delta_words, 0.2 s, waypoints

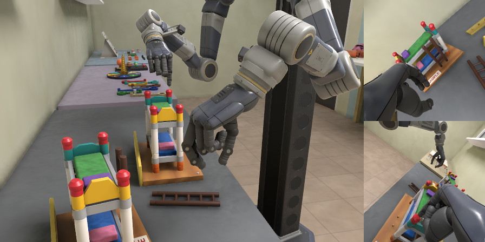R -45 197 978, 13 97 -18, 23 -21 -95, 0, tips 21 44 80, 18 47 124, 6 43 74, -10 40 66, -22 39 59. L 51 241 512, 0 100 0, 99 0 17, 25, tips 15 -27 124, 23 -67 126, 7 -67 125, -10 -40 66, -21 -39 59. Base. Camera 426, 0 32 95, 100 1 0

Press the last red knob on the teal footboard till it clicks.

R left 1 down 12t501500500i500501501m500500500r500500501l500500500 L right 0 open 1t500501500i501499500r500500500l500500500 B500500500
